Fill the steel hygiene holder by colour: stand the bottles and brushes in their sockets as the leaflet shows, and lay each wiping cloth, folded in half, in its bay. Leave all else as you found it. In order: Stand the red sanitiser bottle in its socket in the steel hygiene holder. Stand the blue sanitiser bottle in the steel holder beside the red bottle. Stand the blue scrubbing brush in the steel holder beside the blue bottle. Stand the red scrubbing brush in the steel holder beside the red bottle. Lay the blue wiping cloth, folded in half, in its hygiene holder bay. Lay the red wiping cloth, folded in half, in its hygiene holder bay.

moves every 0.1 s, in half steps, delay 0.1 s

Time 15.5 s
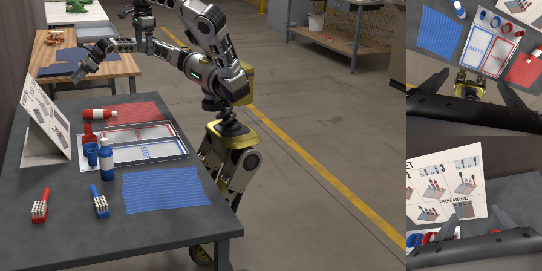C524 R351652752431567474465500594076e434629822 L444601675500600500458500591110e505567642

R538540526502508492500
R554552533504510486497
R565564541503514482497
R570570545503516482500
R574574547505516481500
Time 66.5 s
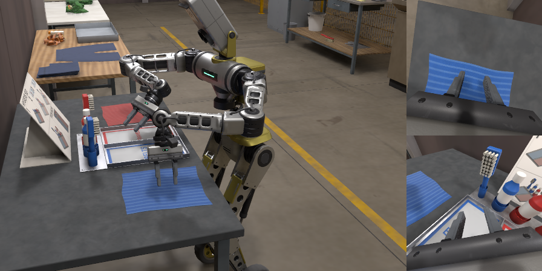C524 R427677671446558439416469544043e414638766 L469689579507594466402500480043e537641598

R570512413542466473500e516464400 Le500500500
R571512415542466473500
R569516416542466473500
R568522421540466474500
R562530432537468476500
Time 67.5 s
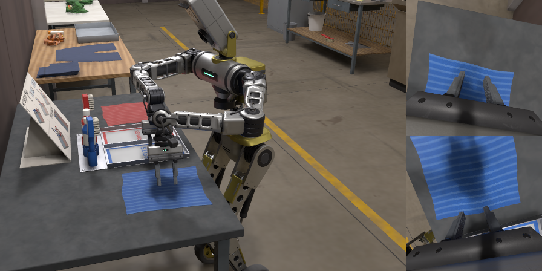C524 R457689635505598479402500479043e434635716 L469689579507594466402500480043e537641598

R498500501500502500500
hold
R500504500 L500502500
R499518498 L499516498
R499534498 L501534497
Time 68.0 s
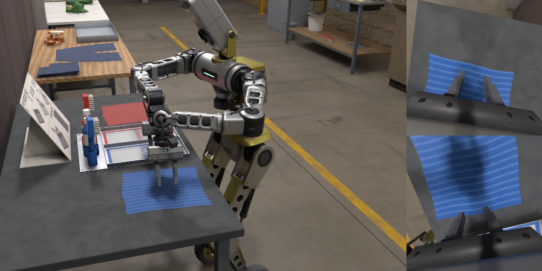C524 R457690634505598480402500480043e434635715 L469689579506594466402500480043e537641598

R499550498 L501550497
R501558497e505522497 L499558498502500499500
R501554497 L499554498
R499544498 L500546500
R498534501 L501532502
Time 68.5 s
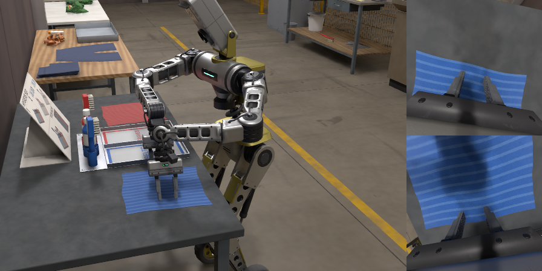C524 R457703634505598480402501480043e436641714 L469703578507594467402501480043e537646599

R500522500498502501493 L500522500498500501493
R500512500 L500512500
R498512501502500499490 L502510499502500499492
R498512501502500499490
R498510501503500501494 L500510500502500499492
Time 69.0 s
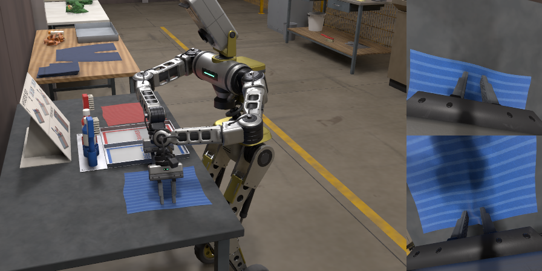C524 R457706634504598479402500480027e436644714 L469706579507594467402500480029e537648600

hold
R498512501500500500490 L502510499500500500492
R498512501500500500490
R498510501502500499495 L502510499502500499494
R498512501
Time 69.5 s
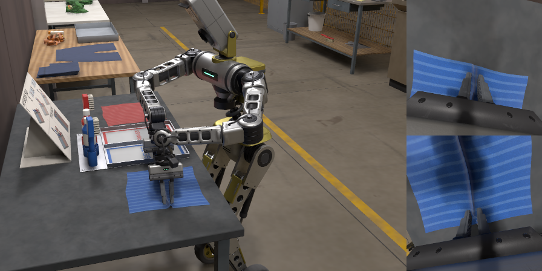C524 R457706634504598479402500480009e436644714 L469706579506594466402499480008e537648599

L502510499501500497495
R498508501 L500508500
R498506501 L502504499
R499504503 L502502499
hold
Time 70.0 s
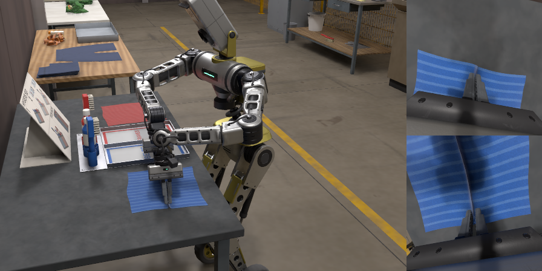C524 R457706634504598479402500480008e436644714 L469706579507594466402500480002e537648600

R501504502501500502495
hold
hold
R498504501502502499500
hold
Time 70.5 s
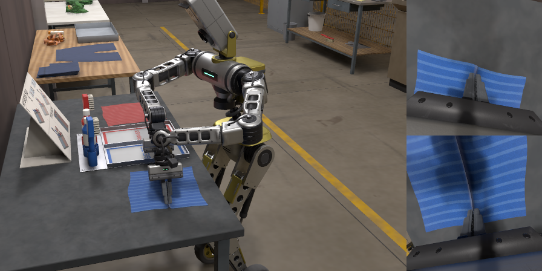C524 R457706634504598479402499480002e436644714 L469706579507594467402500480002e537648600

R499504503502500499490
hold
hold
R500484500 L502482499
R501460502 L500458500
R502430503500502500500 L496430505499502503500
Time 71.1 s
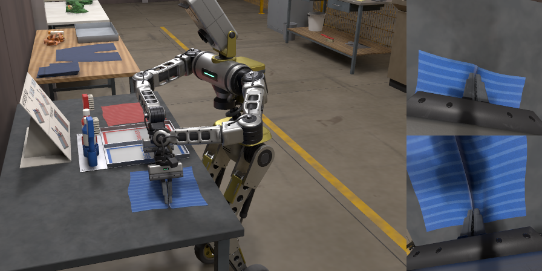C524 R457705634504598480402500480002e436643714 L469705579508594467402501480002e537647599

R501412509501506502500e490448506 L491410512499504503500e497462495
R501404522501512502500e485442514 L482404524500510500500e495474499
R505406536502516499500e479446524 L471406538499518498500e475464501
R506420554502524499500 L457422553499524498500
R507438568500532500500 L447436568500530500500
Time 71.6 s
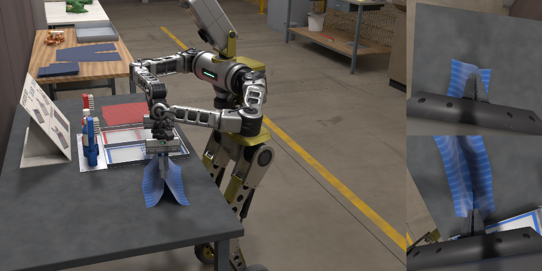C524 R458682638502598479401500488002e432630717 L465681584504594466401499488002e534639599

R508454574500536500500 L440454579502536499500
R509468576502538499500 L438468585500538500500
R507480575502538499500 L437480587500538500500
R507488572502538499500e489492525 L437486590500538500500e444478523
R506492570502538499500e482482541 L438492592501538502500e447468528
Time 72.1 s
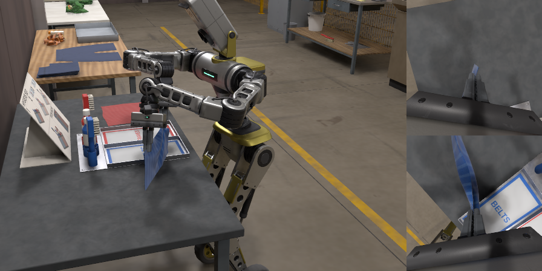C524 R460670658495598480402500522002e424622730 L449669606493594466402500521002e520635603

R505496569499538498500e486476543 L440494592501538502500e444480528
R505498564499538498500 L444496595500538500500e444490535
R504498562502536499500 L445498597500536500500
R502498559502536499500 L445498597500536500500
R500498556502536499500 L448498597503536501500
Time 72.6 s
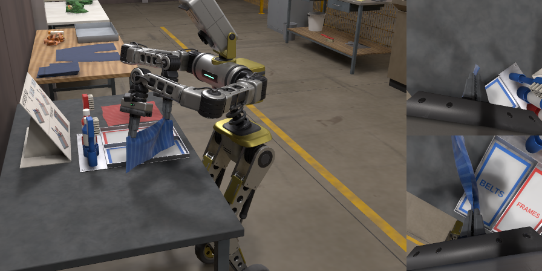C524 R461668677489598482416500554002e420619741 L432668632482594471416500554002e504630612

R499500554500536500500 L451502598501536502500
R498500552500536500500 L451502598500536500500
R496500553502536499500 L452500600500536500500e449490560
R494502550502536499500 L455500602501534502500
R493502548500536500500 L458500603501534502500
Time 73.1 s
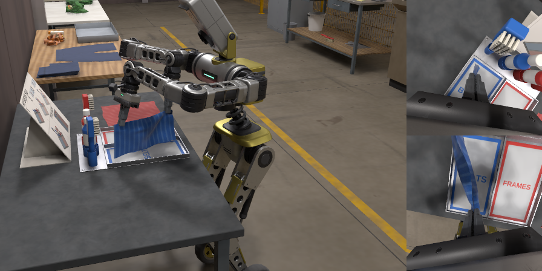C524 R461668692484598487440500580002e418616749 L418667659473594479440501580002e489629627

R493502543501536502500 L460504602501536502500
R494510534503536501500 L462510594501538502500
R497524518504534500500 L469522574504536502500
R505542485507522500500 L488540519506522503500
R514552453509508504500 L508552465509510504500
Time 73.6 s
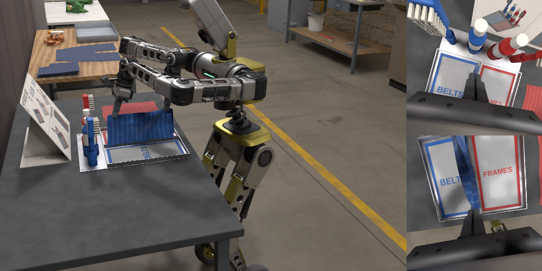C524 R459671702480598495470499595002e417615754 L408670685467594491470499595002e479630643

R519554441512502505500 L516556440511506503500
R517552442511502503500 L516554440513504502500
R516552444511504503500 L516552444513504502500
R516552444512502505500 L516552444514504504500
R516552449512502505500 L514552445514504504500
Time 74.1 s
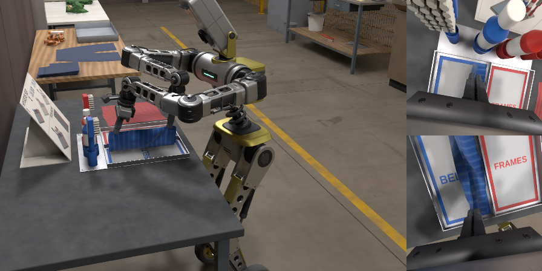C524 R464685688477597507476487596002e423622732 L411685672464593503477488597002e488642628

R516550452514502504500 L513550451514506504500
R514546457516504504500 L510546457515506505500
R513542462516504504500 L510544462516506504500
R510538469514502504500 L509538467516506504500
R508530474511502503518 L506530474512504505518
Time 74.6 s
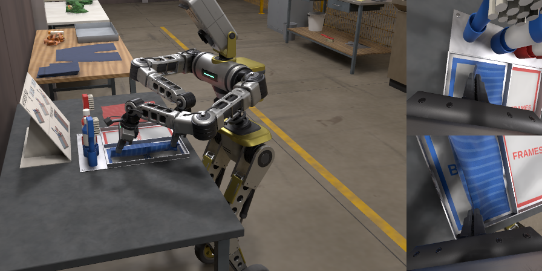C524 R468700674473593524480471593002e437632712 L415699658461590519483472595002e502655617

R505516485 L503518485506502503500
R502506496501500502500
Re502490499
R500500500500500500500
hold
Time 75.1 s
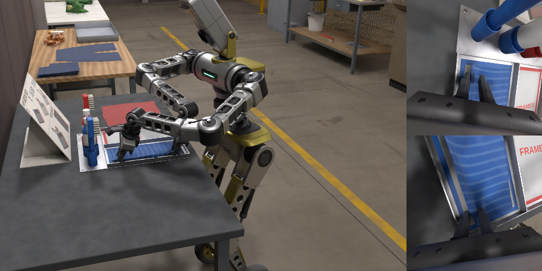C524 R469703672472592528481467592020e440633710 L415702656459588524485468593020e504656616

R500500500
hold
R499498498 L502498499
R503488489 L505488488
R508474477499500498500 L507474475
R509460472493498495500 L508460470494498497500
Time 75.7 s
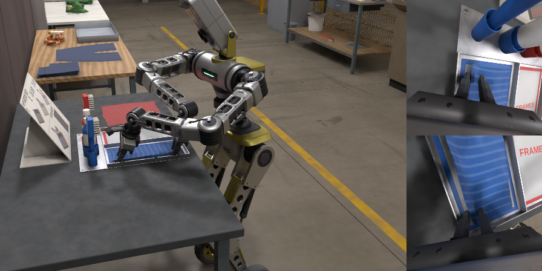C524 R469702671472592528481467592020e440632709 L416701655460588524485468593020e505656615

R509450472485498490500 L506450471483494494500
R508444477472496484500 L504442479470488492500
R507442484464494477500 L505440485462486490500
R504450491467494480500 L503450489466488490500
R503466494478496485500 L500466493477492492500e476458514
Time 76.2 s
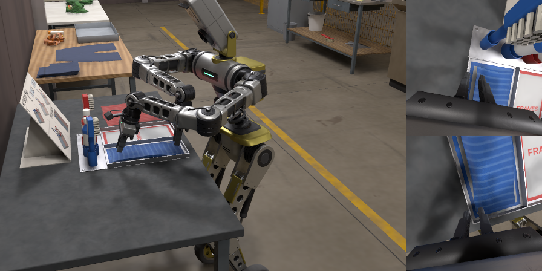C524 R471688664483598508475488596020e435626715 L417687648464593502476488596020e501645615

R501484495489498493500 L501484495489494497500
hold
L500500500499500498500
hold
hold
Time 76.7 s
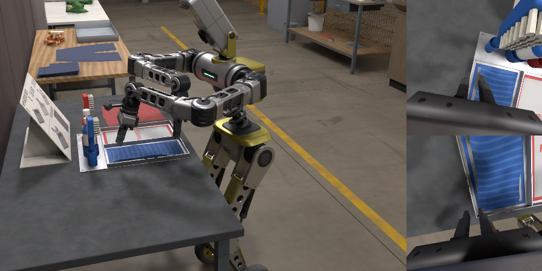C524 R472683663490599497473500596020e431626720 L418683647467594491472500596020e498639617

hold
hold
L504500502500510500500
L507498505499520498500
L514494508500532496500
L521490513499542494540
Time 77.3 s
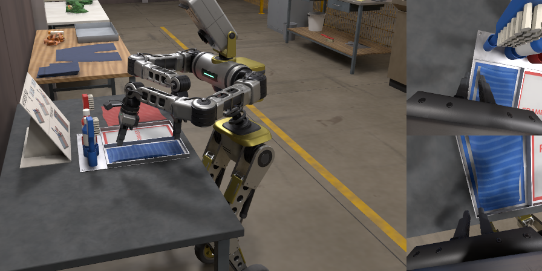C524 R472683663490599497473500596020e431626719 L418683647467594493479500598020e499639616

L526488513498550492540
L527488514499556491540
L528488516499558491530
L530488515498558492500
L526488513498554492500
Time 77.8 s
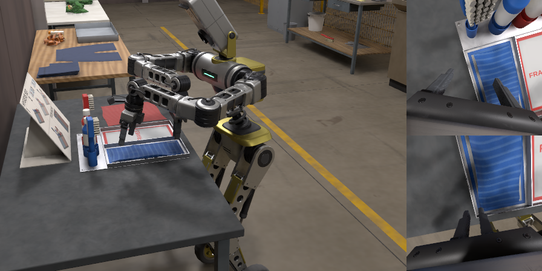C524 R472683663490599497473500596020e431626719 L425680651474596506527501596090e502638613

L522490510499546494500
L518492508500534496500e503492498
L513496506500524496500e502492499
L506500503
R501502502
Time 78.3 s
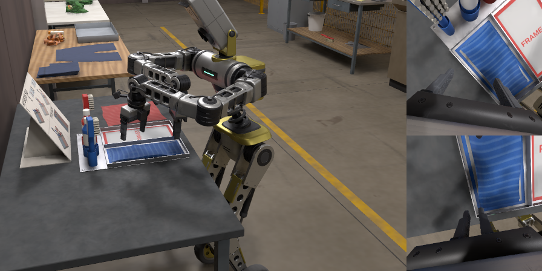C524 R472683663490599497473500596020e431625719 L431677654483598513562500578090e503637613

L499498498500500500500
L500498500
hold
L500500500 B499500493
B499500481
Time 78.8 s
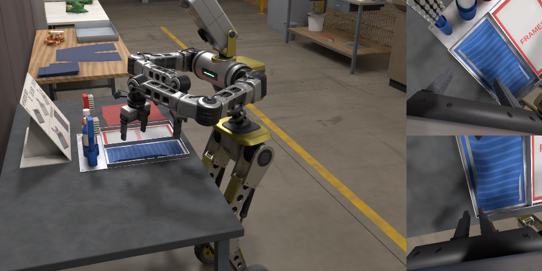C524 R472683663490599497473500596020e431625719 L431677654484598514563500577090e502637613

B500500467
R498500501 B501500454
L497500502 B500500444
L499500503 B500500436
B500500430
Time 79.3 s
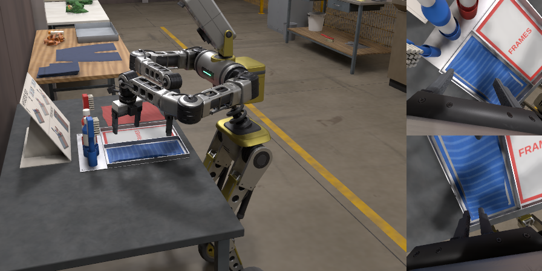C524 R462683673490599499489500599020e431625733 L421677671486598516575499566090e487637618

R498500501 B500500427
L498500501500502500500 B500500428
B500500431
B500500435
B500500443
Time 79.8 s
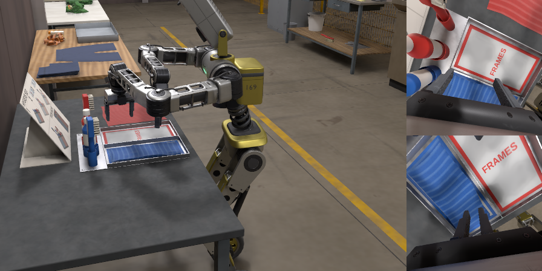C524 R450683694490599502517500599020e437625760 L410677703492598519591499542090e459637633

B500500453
R502500499 L501500497 B500500465
B500500478
R501500497 L501500497500498500500 B500500491
hold
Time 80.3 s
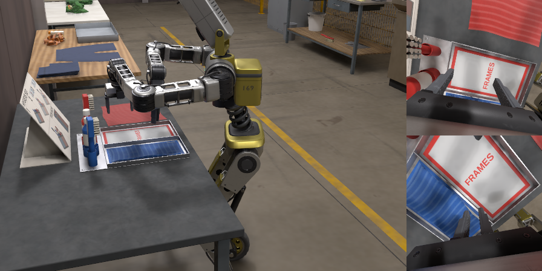C524 R447683705490599503530500595020e443625774 L408677720494598520596500529090e445637646

hold
hold
hold
R499500519500504500500
R502500543501508502500
R503500572504514502500
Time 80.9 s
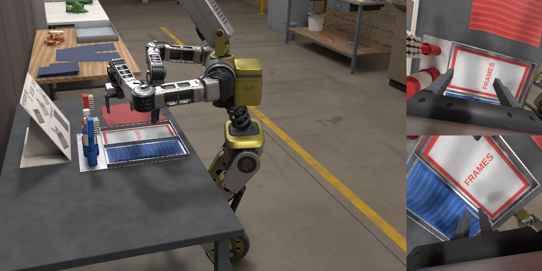C524 R447683706490599503531500595020e443625776 L408677719494598520595500530090e445637646

R502500596505520504523
R501500613505524504500
R500500623505526504500e521488608
R495500626505526504500
R489500624506526503500
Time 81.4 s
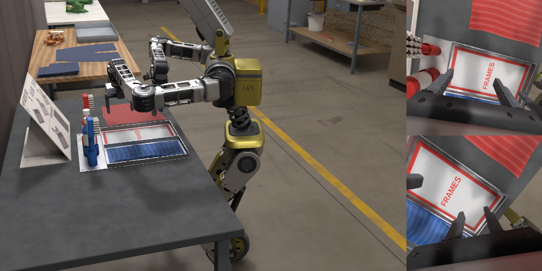C524 R447683733487599509549499587043e446624800 L408677720494598520595500530090e445637646

R480502625507528505500
R469504622507528505500
R458506619507526505500
R450506617506526506500 L499500503
R443506612506528506500e558500559 L504506519
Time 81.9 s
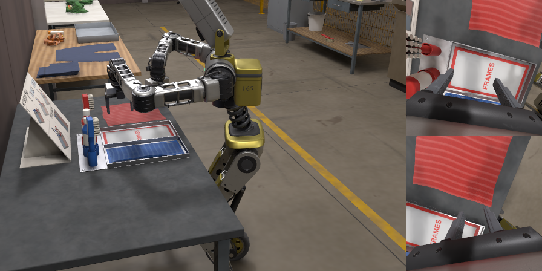C524 R440684767486598517570497572043e460625828 L408677720494598520595500530090e445637646

R435508607507528505500 L509510543
R427506601505526504500 L514518573
R423508598505526504500 L520524597500500500460
R420510597506526506500 L525530615500500500460
R421510595506524506500 L525530622500500500460e494506605
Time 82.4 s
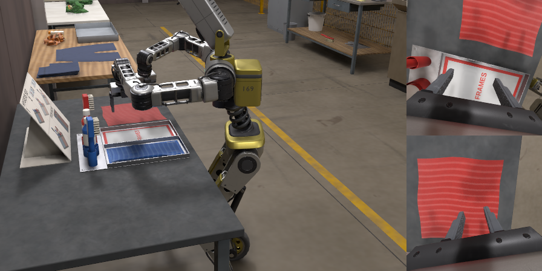C524 R420687799488596526587498549043e472627840 L412681738494598520595500530070e441639664

R424508588506522506500 L523530616500500500488e501502606
R432506579506520506500 L522526605501500502500e508504597
R448506558505516504500 L517522580e511506575
R466504536504510502500 L511512554
R482500517 L506506526
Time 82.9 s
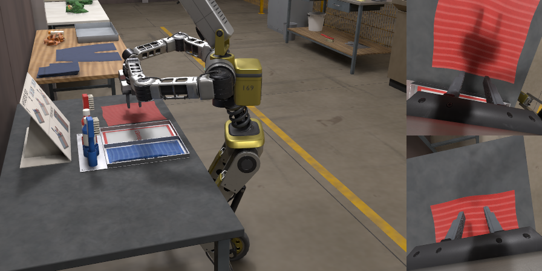C524 R403689819490594532595499532043e470628839 L417688764494598520595500530042e442640685

R493500504501502502500
L500500500
hold
hold
hold
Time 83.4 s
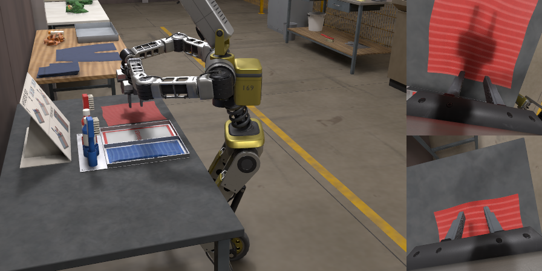C524 R401689821490594533595500530043e469628838 L418689768494598520595500530042e443640688

hold
R499500498
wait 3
R499516498 L499516498
R499534498 L497534499
R499550498 L497550499
R499558498498498501500 L497558499
